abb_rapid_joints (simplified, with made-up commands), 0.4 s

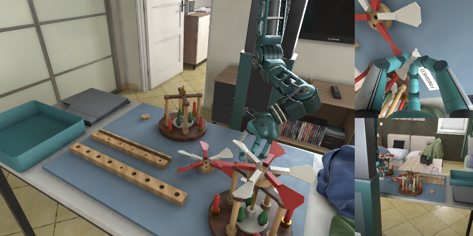R joints -38 4 84 -56 -94 -78, 412 89 77, 22 -19 -96, -43 86 -27, 4, tips 0 -19 155, 5 3 150, -6 3 151. Torso joints 806. Base. Camera 1016 179 566, -74 -43 -52, -51 86 1
MoveAbsJ [-37.9,3.8,84.3,-55.9,-93.6,-77.9], v10, fine, tool0;
g_MoveTo 3.9;
Set_thumb [0.0,-18.7,155.4];
Set_index [4.7,2.7,149.7];
Set_middle [-5.8,3.3,151.2];
Set_torso [805.9];
Set_base [0.0,0.0,0.0];

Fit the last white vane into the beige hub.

MoveAbsJ [-15.7,2.6,88.7,-49.3,-73.7,-90.9], v300, fine, tool0;
g_MoveTo 41.9;
Set_thumb [0.0,22.5,127.9];
Set_index [-28.2,-15.7,117.4];
Set_middle [29.2,-16.7,116.2];
Set_base [0.2,0.0,0.0];
